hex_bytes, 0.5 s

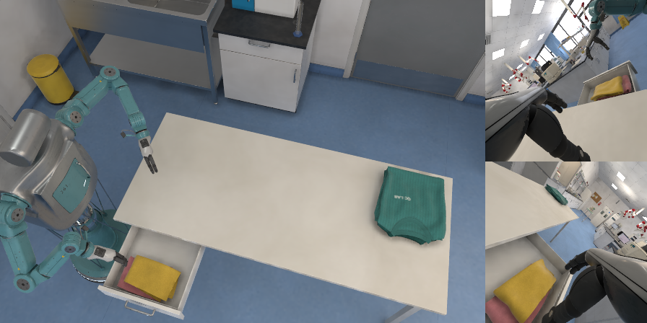R -608 1701 547, 5 100 -1, 97 -5 -22, 90, tips 15 -6 124, 21 99 125, 4 99 125. L -490 1660 1003, 13 95 -29, -39 31 86, 90, tips 15 6 124, 21 -99 125, 4 -99 126. Base. Camera 2678, -3 85 52, 100 3 0

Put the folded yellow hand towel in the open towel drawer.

71B7BC6CE8258047B61098008008008008008008008008008107FC7CF7EF8087DF106800800800800800800800800800800800800
